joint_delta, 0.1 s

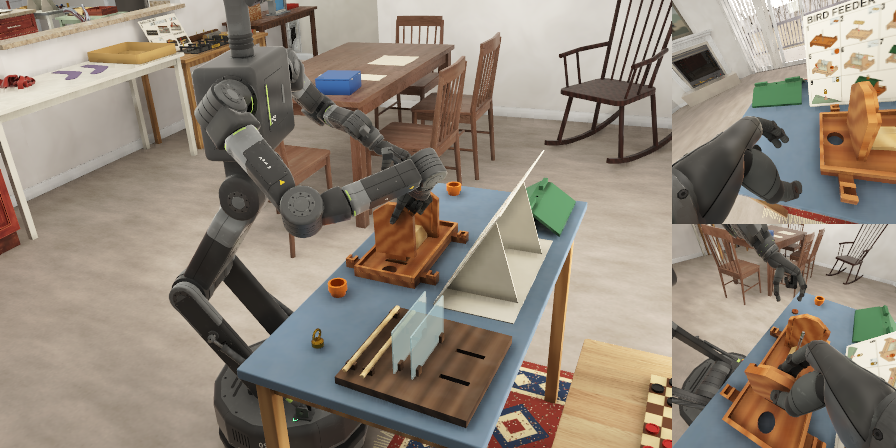R joints 47 28 -43 81 89 -97 -33, 406 -123 149, -48 -4 -88, 13 99 -11, 11, tips 17 30 125, 24 56 126, 5 55 125, -10 44 56, -22 42 51. L joints 5 53 -37 133 8 -64 82, 371 189 113, 18 -33 -93, -96 -25 -10, 60, tips 15 -9 124, 24 -84 125, 7 -84 125, -9 -40 66, -21 -40 59. Torso joints 362. Base. Camera 655 -1562 860, -25 86 -44, 97 24 -8

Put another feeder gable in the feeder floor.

R498502501503498504501489t499527490i497486494m500492496r500499500l500500500 L500500500500500500500501t500500500i500500500m500500500r500500500l500500499 B500500500
